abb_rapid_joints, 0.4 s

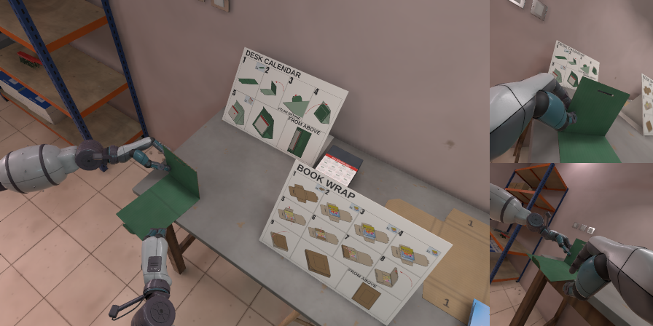R joints 82 37 -78 127 3 -34 62, 578 171 37, 32 58 -75, 47 59 66, 13, tips 22 35 154, 23 82 155, 9 54 93. L joints 30 64 -6 108 87 -17 35, 740 387 60, 42 -77 -48, -91 -33 -26, 0, tips 22 -51 152, 29 -69 154, 6 -66 154. Torso joints 388. Base. Camera 513 -287 958, 39 46 -79, 79 -61 3
T_ROB_R: MoveAbsJ [82.1,37.1,-78.2,127.5,2.6,-34.4,61.6], vmax, fine, tool0;
T_ROB_R: g_MoveTo 12.7;
T_ROB_R: Set_thumb [21.8,34.9,153.6];
T_ROB_R: Set_index [22.9,81.7,155.1];
T_ROB_R: Set_middle [8.7,54.3,92.8];
T_ROB_L: MoveAbsJ [30.1,64.4,-5.8,107.9,87.3,-16.8,35.2], vmax, fine, tool0;
T_ROB_L: g_MoveTo 0.0;
T_ROB_L: Set_thumb [21.9,-51.1,152.4];
T_ROB_L: Set_index [28.7,-68.7,154.2];
T_ROB_L: Set_middle [5.8,-65.9,154.4];
Set_torso [388.2];
Set_base [0.0,0.0,0.0];

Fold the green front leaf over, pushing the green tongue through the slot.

T_ROB_R: MoveAbsJ [66.7,35.9,-67.1,118.7,-12.7,-7.9,62.1], vmax, fine, tool0;
T_ROB_R: Set_thumb [21.5,34.1,153.6];
T_ROB_R: Set_index [22.9,81.5,155.1];
T_ROB_R: Set_middle [8.6,54.4,93.0];
T_ROB_L: MoveAbsJ [30.4,64.2,-6.2,107.5,87.2,-17.1,35.0], vmax, fine, tool0;
T_ROB_L: g_MoveTo 0.5;
T_ROB_L: Set_thumb [18.1,-70.2,144.4];
T_ROB_L: Set_index [28.8,-49.3,145.7];
T_ROB_L: Set_middle [6.3,-60.3,151.5];
Set_base [0.0,-0.1,0.0];
